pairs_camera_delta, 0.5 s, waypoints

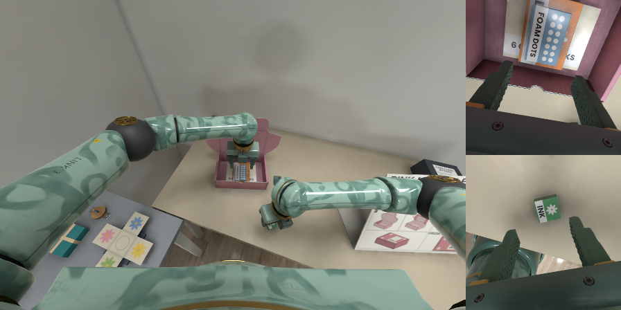R 140 225 535, 0 61 79, 97 -19 15, 59. L 36 42 629, 1 62 78, 100 3 -4, 69. Base. Head 0 52. Camera 637, 0 -62 -79

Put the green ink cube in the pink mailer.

R: position x=+5 y=+31 z=+51 rotation rx=+0.0 ry=+0.1 rz=+0.0 | L: position x=+0 y=+0 z=+0 | base forward=+0 left=+0 turn_left=+0.0
